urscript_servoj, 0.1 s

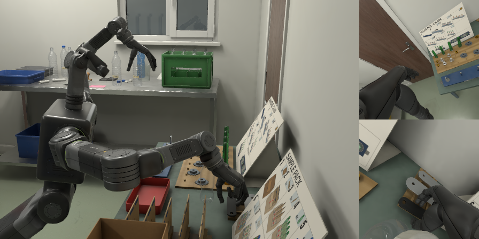R joints 112 59 -100 99 -113 70 -120, 586 -330 885, -3 1 -100, 97 -26 -3, 37, tips 15 21 124, 23 73 126, 7 72 126, -10 40 66, -21 39 60. L joints 29 126 32 102 126 -91 28, 321 338 1230, 0 0 -100, -100 0 0, 96, tips 15 12 123, 21 -106 124, 4 -106 125, -13 -107 122, -28 -104 102. Torso joints 178. Base. Camera 275 -1404 1475, 13 95 -27, 99 -13 1
servoj([1.9599, 1.0348, -1.7498, 1.7289, -1.9807, 1.2175, -2.0989]) # right
rq_move(156) # right
set_thumb([0.015, 0.021, 0.124]) # right
set_index([0.023, 0.073, 0.126]) # right
set_middle([0.007, 0.072, 0.126]) # right
set_ring([-0.010, 0.040, 0.066]) # right
set_little([-0.021, 0.039, 0.060]) # right
servoj([0.5081, 2.2055, 0.5511, 1.7757, 2.1946, -1.5938, 0.4886]) # left
rq_move(0) # left
set_thumb([0.015, 0.012, 0.123]) # left
set_index([0.021, -0.106, 0.124]) # left
set_middle([0.004, -0.106, 0.125]) # left
set_ring([-0.013, -0.107, 0.122]) # left
set_little([-0.028, -0.104, 0.102]) # left
set_torso([0.178])
set_base([0.000, 0.000, 0.0000])

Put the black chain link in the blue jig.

servoj([1.9749, 1.0341, -1.7839, 1.7315, -1.9810, 1.1972, -2.0880]) # right
rq_move(155) # right
set_middle([0.006, 0.073, 0.125]) # right
set_ring([-0.010, 0.041, 0.066]) # right
set_little([-0.022, 0.039, 0.060]) # right
servoj([0.5085, 2.2064, 0.5518, 1.7742, 2.1953, -1.5948, 0.4880]) # left
set_base([0.000, 0.000, 0.0001])
